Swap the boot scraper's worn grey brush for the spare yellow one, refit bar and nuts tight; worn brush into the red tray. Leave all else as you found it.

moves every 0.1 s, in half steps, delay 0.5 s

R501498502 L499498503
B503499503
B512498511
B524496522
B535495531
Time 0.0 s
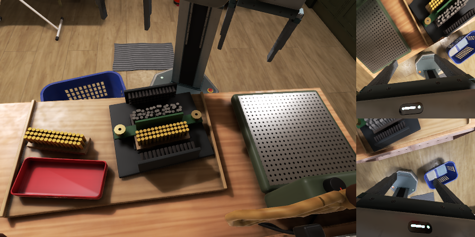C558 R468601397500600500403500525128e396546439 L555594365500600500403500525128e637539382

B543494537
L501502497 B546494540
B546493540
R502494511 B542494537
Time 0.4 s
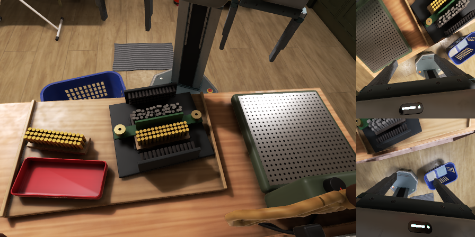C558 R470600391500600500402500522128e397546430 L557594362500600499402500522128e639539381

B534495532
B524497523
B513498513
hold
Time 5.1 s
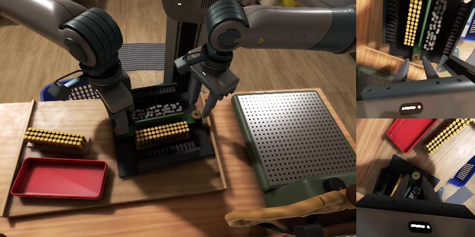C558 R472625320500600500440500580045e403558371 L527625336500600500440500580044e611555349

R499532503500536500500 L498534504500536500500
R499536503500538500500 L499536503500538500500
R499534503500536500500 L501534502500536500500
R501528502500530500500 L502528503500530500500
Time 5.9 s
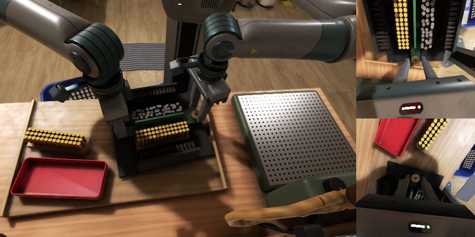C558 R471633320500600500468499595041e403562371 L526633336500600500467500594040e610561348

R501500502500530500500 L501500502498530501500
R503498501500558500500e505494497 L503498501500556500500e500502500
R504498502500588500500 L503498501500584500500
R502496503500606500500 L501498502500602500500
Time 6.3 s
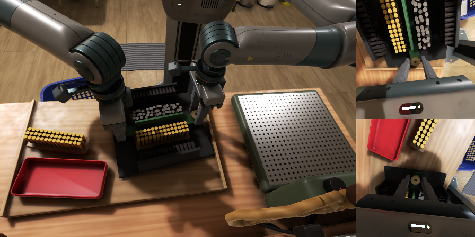C558 R471635320499600500475500597041e403563371 L526635336500600500475500597040e610564348

R502498503498616501500 L502498503500612500500
R501498502498620501500e503492498 L502498503500614500500e500508500
R501498502498620501500 L501498502500616500500
R501496502500620500500 L501498502500616500500
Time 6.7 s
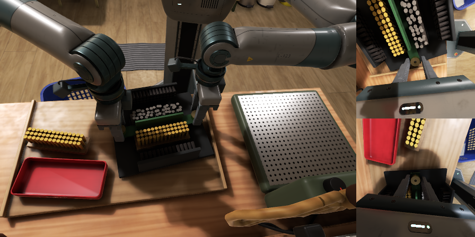C558 R471636320500600501514500599041e403562371 L526636336500600500512500599040e610564348

R501498502500620500500 L501498502500616500500
R501498502500620500500 L501498502500616500500e497508499
R501498502498620501500e505492497 L502498503500616500500
R502496503498620501500 L502498503501616502500
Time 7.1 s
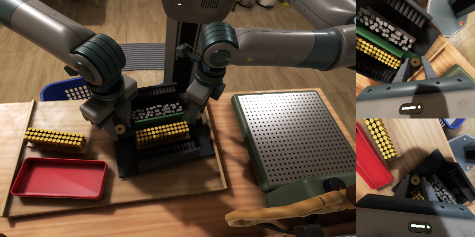C558 R471636320499600500571500571041e403561371 L526636336500600500568500574040e610565348

R504496502498620501500 L502498503501614502500
R502500503500620500500e507494496 L502500503500614500500
R501498502500620500500 L501498502498616501500
R501498502500618500500 L501498502498614501500
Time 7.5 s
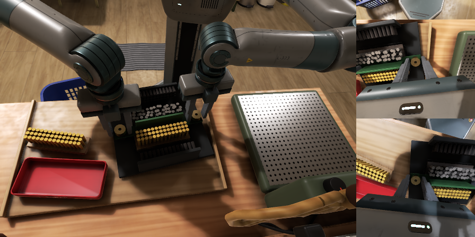C558 R471636320500600501600500504041e404561371 L526636336500600500599500510040e610567348

R502498503498602501500 L501498502500598500500
R502498503498580501500 L501498502500576500500
R501496502500548500500 L501498502500546500500e500500500
R501498502500522500500e507498496
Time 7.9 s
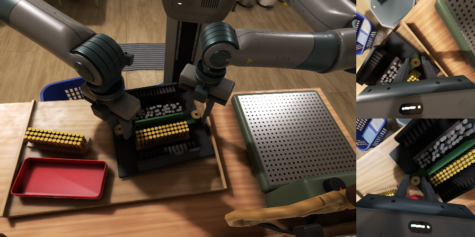C558 R471636320500600500570500428041e404558371 L526636336500600500576500435040e610568348

L501498502500506500500
R501498502500500500460 L501498502500502500460
hold
R501496502500500500500
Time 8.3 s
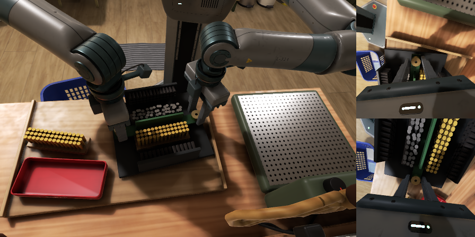C558 R471636320500600500533500406041e404558371 L526636336500600500544500410040e610569348

hold
R501496502500494500500 L502498503500494500500
R501496502500468500500 L502498503500466500500
R501496502500436500500 L502498503500434500500
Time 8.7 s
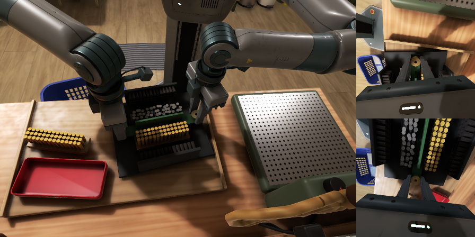C558 R471636320500600500530500405031e404557371 L526636336500600500541500409030e610568348

R501496502500402500500 L502498503500402500500
R501496502500382500500e502508496 L502498503500382500500e501494502
R501496502500372500500 L502498503500372500500
R501496502500368500500 L502498503500368500500
R501496502500368500500 L502498503500368500500
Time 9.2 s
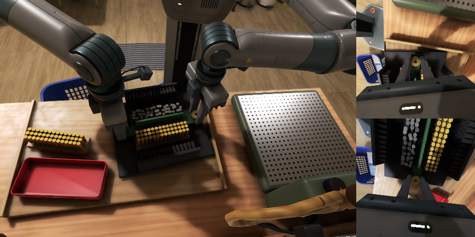C558 R471636320500600500541500409031e404558371 L526636336500600500551500414030e610568348

R501496502500366500500e502508496 L502498503500366500500e501494502
R501496502500366500500 L502498503500366500500
R502496503500366500500 L502498503500366500500
R502496503500368500500 L502498503500368500500e503492501
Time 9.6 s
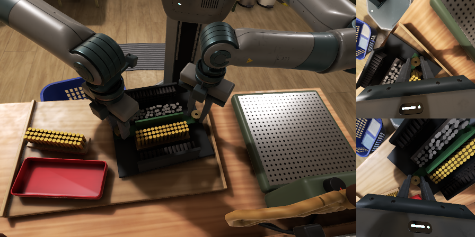C558 R471636320500600500595500468031e404559371 L526636336500600500598500479030e610567348

R502496503500368500500 L502498503500368500500
R502496503500366500500 L502498503500366500500
R501496502501366502500 L502498503500366500500
R501496502501366502500e505506497 L502498503500366500500e500494500
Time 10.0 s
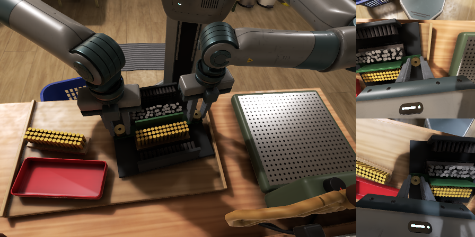C558 R471636320500600500592500538031e403561371 L526635336500600500587500549030e610566348

R501496502501368502500 L502498503500368500500
R501496502500368500500 L503498505500368500500e498488501
R501496502500366500500 L503498505500366500500
R502496503500366500500 L503498505500366500500
